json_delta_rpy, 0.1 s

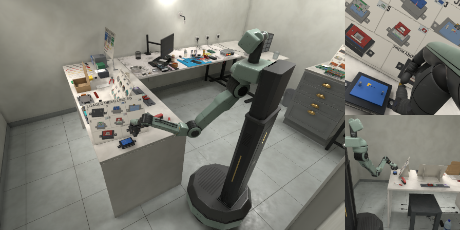R 536 520 82, 15 14 -98, 94 -31 11, 2, tips 23 40 129, 25 70 131, 8 54 77, -14 51 69. Base. Camera -396 1086 1019, 56 -59 -58, -70 -71 4

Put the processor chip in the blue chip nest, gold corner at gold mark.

{"arm": {"position": {"x": 3.3, "y": 8.3, "z": -5.2}, "rotation": {"roll": -1.5, "pitch": 1.3, "yaw": -0.1}, "grip": 0.00}}
